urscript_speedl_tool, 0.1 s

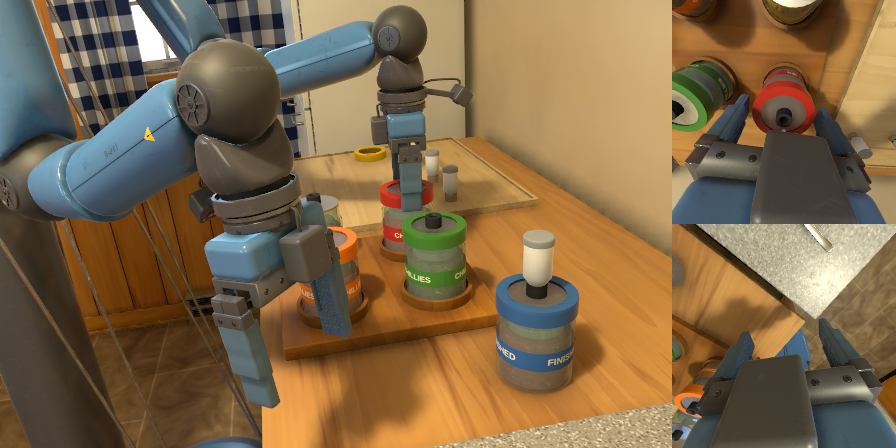R -59 285 393, 12 99 -8, -57 0 -82, 94. L 77 292 786, -1 100 -1, -2 1 100, 94. Base. Camera 410, -4 39 92, 99 10 0

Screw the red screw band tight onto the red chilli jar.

speedl(in_tool([0.000, 0.000, 0.000, 0.00, 0.00, 0.00]), a=5) # right
rq_move(0) # right
speedl(in_tool([0.000, 0.000, 0.000, 0.02, 0.00, -1.85]), a=5) # left
rq_move(0) # left
set_base([0.000, 0.000, 0.00])
